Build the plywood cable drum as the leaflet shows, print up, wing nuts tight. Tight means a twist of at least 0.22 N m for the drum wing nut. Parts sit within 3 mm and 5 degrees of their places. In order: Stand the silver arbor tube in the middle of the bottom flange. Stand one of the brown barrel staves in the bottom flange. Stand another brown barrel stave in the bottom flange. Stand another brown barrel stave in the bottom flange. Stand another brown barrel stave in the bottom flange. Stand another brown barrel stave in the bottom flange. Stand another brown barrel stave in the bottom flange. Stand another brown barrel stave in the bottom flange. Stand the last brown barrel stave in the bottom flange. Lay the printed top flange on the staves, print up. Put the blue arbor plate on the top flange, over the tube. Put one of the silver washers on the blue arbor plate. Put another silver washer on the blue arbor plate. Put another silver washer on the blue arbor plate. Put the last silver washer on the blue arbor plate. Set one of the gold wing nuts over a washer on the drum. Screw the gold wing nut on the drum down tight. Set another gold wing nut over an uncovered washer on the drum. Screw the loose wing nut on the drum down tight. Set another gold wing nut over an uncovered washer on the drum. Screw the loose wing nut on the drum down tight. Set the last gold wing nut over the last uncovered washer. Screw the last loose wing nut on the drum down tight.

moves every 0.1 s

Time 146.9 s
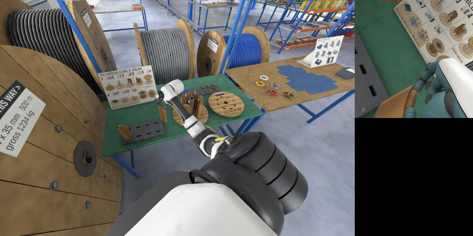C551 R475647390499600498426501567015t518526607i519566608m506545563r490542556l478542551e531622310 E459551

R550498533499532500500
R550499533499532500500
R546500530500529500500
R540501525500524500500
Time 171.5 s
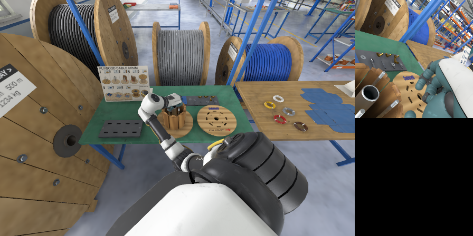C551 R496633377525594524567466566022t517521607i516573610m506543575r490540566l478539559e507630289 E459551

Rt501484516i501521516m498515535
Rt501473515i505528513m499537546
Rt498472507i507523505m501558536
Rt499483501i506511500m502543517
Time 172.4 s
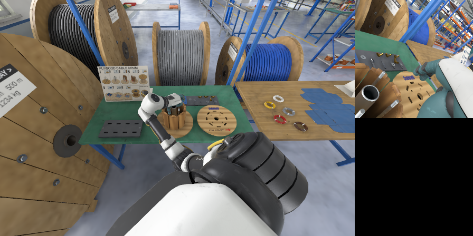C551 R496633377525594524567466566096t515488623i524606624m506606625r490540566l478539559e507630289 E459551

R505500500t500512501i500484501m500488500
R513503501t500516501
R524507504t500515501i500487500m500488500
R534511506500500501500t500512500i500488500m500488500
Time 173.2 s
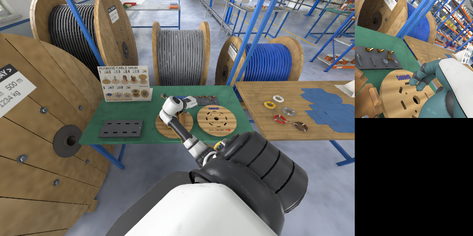C551 R521644383523594523567467566056t515511624i523582625m506581625r490540566l478539559e536631292 E459551

R550523512t500508500i500496500m500497499r500500499
R550524513500500500500t500502500i500499500m500499500r499500500
R549524513t500508500i500495500m500495500r500500499
R550525513500499500500t500498500i500501500m500501500r500500501
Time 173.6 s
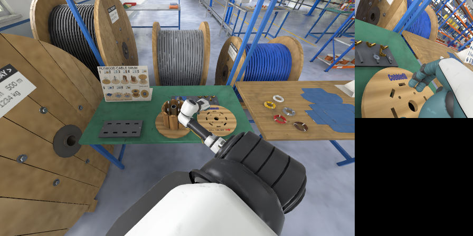C551 R542655389523595523567468567049t515516624i523579625m506579625r490540565l478539559e559625294 E459551

R549525513500499501500m500501500
R550525513
R550525513
R548524513500500500500
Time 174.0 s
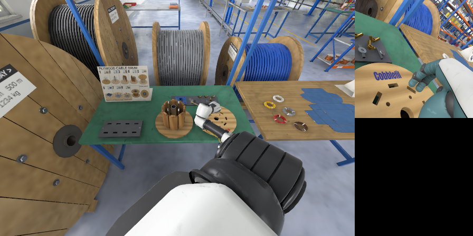C551 R564666395522595523567469568052t515514624i523580625m506580625r490540566l478539559e573616296 E459551

R543521511
R536517509500499500500
R525512506
R516507504
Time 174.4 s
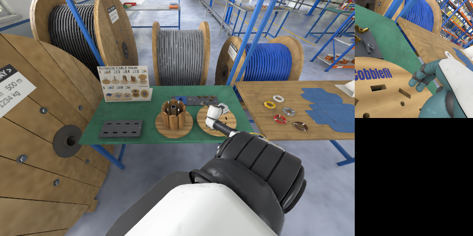C551 R579675399521595522566469568052t515513624i523580625m506580625r490540566l478539559e576612297 E459551

R507502502500500500500
hold
hold
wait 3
R498498500
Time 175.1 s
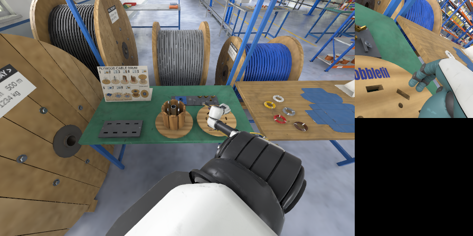C551 R581676400521595522566469568052t515513624i523580625m506580625r490540566l478539559e576612297 E459551

hold
hold
hold
R498501499
R498503499
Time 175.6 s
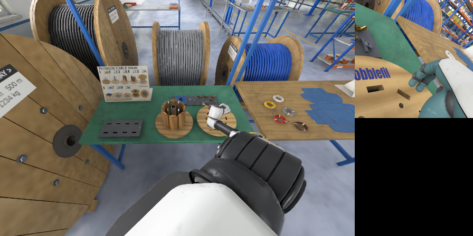C551 R581676400521595522566469568052t515513624i523580625m506580625r490540566l478539559e576613297 E459551

R498506500
R498509500500500499500
R498510500
R499510499
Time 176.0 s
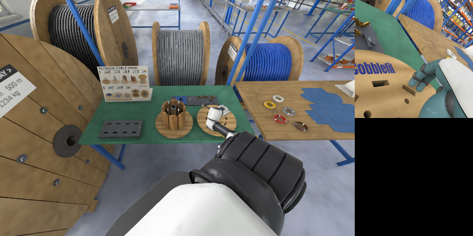C551 R581680400522595522566469568052t515513624i523580625m506580625r490540566l478539559e572616297 E459551

R499509500500500500500
R499508499
R499506499
R499503499
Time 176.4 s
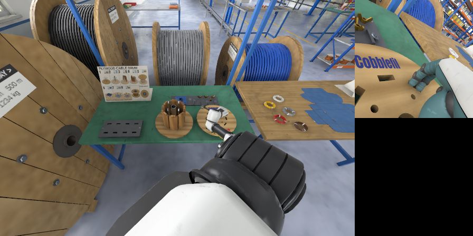C551 R581684400522595522566469568053t515513624i523581625m506581625r490540566l478539559e569618298 E459551

R499502499
Ri500499500
hold
Ri500498500
Rm500498501
Rt500505500i501500500m500500501
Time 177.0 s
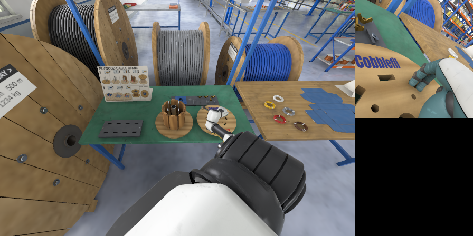C551 R581684401522595523566468568053t515513624i523581625m506581625r490540566l478539559e568618298 E459551

R499502499500500499500m500501500
R499503499502500498500
R500503499503500498500i500497500m500497499r500500499
R500503499503500497500t500508499i499494500m500494500r500500497l501501498
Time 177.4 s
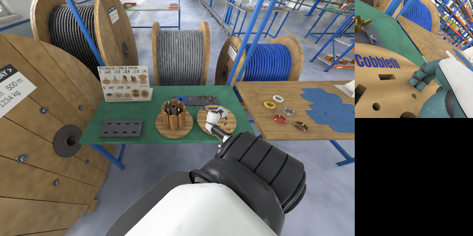C551 R581684401525593526565463567050t515516625i524581625m506581625r490540566l478539559e568619298 E459551

R499503499503500497500t501513498i499491500m500491499
R499503499503500497500r500500497l501501497
R499503498502500498500r500500497
R499503498501500499500r500500497l500500498
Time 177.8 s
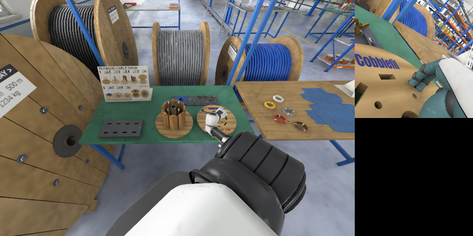C551 R581685401530591530563458565046t515519624i524580625m506580625r490540562l479540556e566620297 E459551

Rr500500497l500500498
Rr500500497l500500498
hold
Rr500501497l500501498
Rt501514498i499490499m500490499
R499501498500501500500t502528492i499483497m499484496r499501499
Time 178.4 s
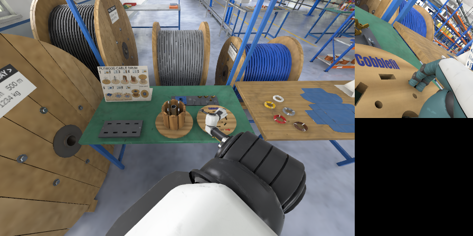C551 R581685401530590531563457565045t515519624i524580625m506580625r490541557l479541552e565620297 E459551

R499501498501501498500t504539486i498477495m499478494r499502499
R499501498503500496500i498476495m499478493l500501499
R498499498505500495500t504539485i498474494m499475492
R498498497505500495500r500501499
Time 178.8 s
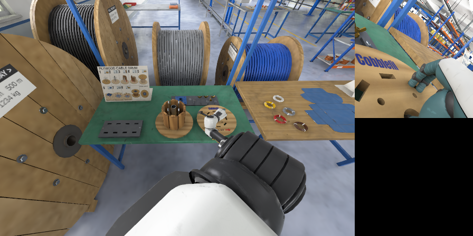C551 R581685400536586537559448562039t515523623i524576625m506577624r490542557l478542551e563622296 E459551

R499498498505500496500m500476493
R499498499502500498500
R499495499t504538485i498481495m500479493
R499490500
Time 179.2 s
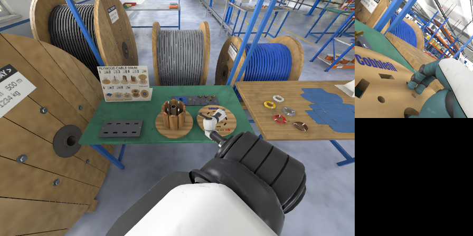C551 R581684400539583539558445560037t516523624i524574625m506575625r490543556l478542551e562623295 E459551

R499483500
R499476500
R499472499
R498476499
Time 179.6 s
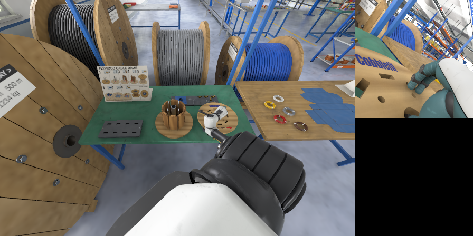C551 R581676400539583540558444560037t516523624i524574625m506575625r490543556l478542551e568620294 E459551

R498482499
hold
R499494500
hold
hold
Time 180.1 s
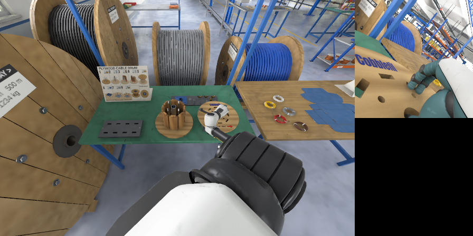C551 R581673400539583540558445560037t516522624i524574625m506575625r490543556l478542551e570619293 E459551

R498493499
R496488499
R493481499
R491475499
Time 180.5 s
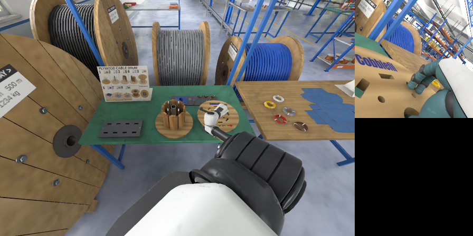C551 R579670400539583540558444560037t516522624i524574625m506575625r490543556l478542551e572617293 E459551

R489467499
R487461500
R486458500499501501500
R485457499
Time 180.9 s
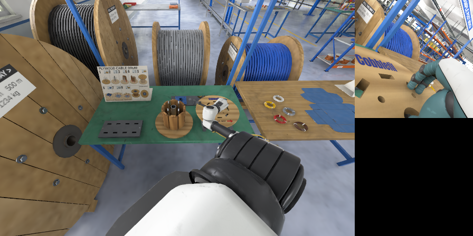C551 R575656400539583539558445560037t516523624i524574625m506575625r490543556l478542551e578612295 E459551

R482458499
R478462499
R473470500
R468477500
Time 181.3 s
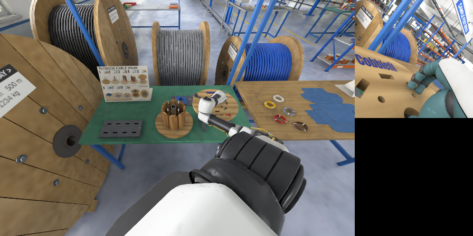C551 R566641400539584539558445560037t516523624i524574625m506575625r490543556l478542551e579609299 E459551

R463485499
R457491499
R453495499500500500500
R452497499
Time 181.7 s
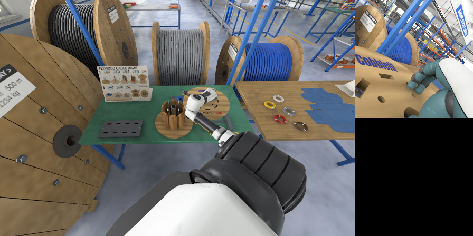C551 R550638400539583539558445560037t516523624i524574625m506575625r490543556l478542551e561621299 E459551

R453497499
R453497499
R453497499
R454497499500501501500
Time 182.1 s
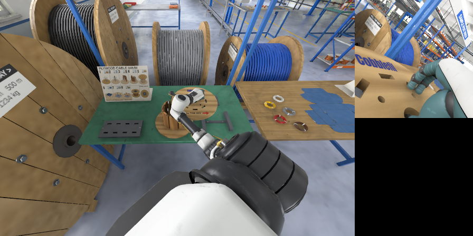C551 R531638400540583539558444559037t516523624i524574625m506575625r490543556l478542551e539628299 E459551

R454497499t502538485m500479492
R456497498
R459498498499500500500
R464499498
